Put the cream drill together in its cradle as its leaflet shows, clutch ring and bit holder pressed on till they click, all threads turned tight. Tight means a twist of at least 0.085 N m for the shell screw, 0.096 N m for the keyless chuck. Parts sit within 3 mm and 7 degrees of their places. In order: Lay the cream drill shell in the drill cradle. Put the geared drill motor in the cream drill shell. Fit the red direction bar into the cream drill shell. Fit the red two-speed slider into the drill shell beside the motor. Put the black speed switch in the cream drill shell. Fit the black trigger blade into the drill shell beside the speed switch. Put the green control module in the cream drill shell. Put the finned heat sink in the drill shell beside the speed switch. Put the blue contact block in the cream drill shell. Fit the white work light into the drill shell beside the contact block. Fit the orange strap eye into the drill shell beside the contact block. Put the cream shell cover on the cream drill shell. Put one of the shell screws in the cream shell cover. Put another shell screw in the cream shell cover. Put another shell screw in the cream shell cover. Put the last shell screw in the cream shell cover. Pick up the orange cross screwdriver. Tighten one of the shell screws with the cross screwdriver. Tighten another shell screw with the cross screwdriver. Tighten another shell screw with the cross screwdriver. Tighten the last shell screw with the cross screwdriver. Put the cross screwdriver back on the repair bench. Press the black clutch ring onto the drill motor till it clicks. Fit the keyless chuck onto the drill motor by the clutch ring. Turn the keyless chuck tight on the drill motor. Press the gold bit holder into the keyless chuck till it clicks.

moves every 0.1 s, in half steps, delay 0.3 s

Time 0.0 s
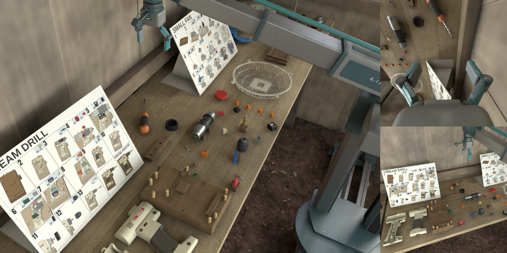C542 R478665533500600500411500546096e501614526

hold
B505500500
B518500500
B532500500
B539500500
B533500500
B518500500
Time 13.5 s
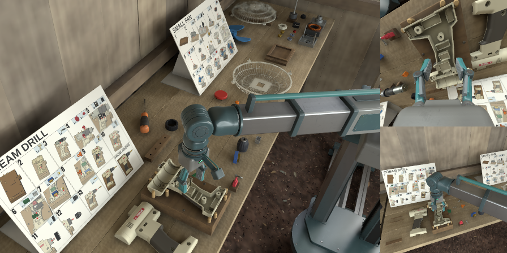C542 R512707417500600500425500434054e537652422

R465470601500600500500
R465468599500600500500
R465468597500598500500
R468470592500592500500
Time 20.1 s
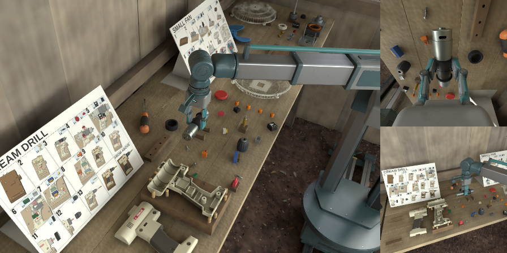C542 R516706477500600500411500546038e542652483

R436478354
R437484358
R442488367
R457498396
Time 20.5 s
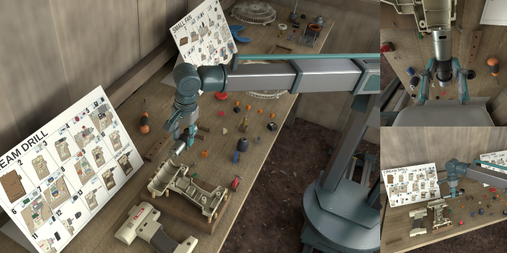C542 R505703454500600500411500546038e531649462

R472506432
R486508467
R494504487
hold
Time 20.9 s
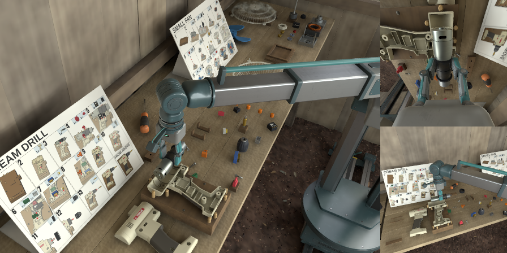C542 R496702433500600500411500546038e521647443

hold
hold
hold
hold
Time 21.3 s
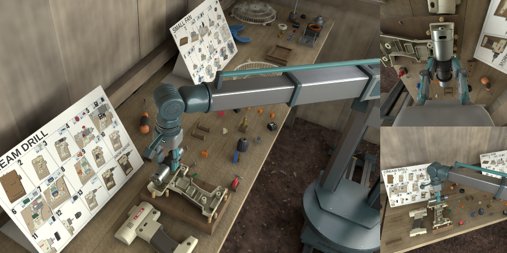C542 R495703430500600500411500546038e519648439

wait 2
R502498500
R502500500
R502506502
R500510502
R500516502
R500518500
R502520500
R502520500
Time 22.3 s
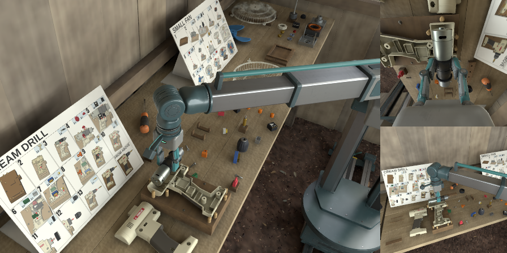C542 R495705431500600500411500546038e519649439

R502518500
R500516500
R500512500
R500508500
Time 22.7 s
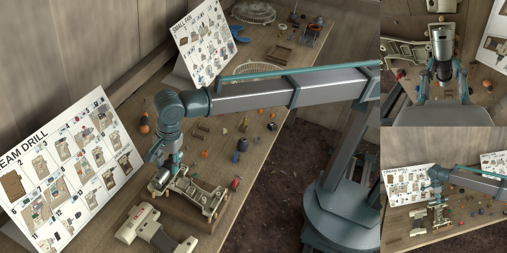C542 R495708431500600500411500546038e519653439

hold
hold
hold
R500500500500500500512
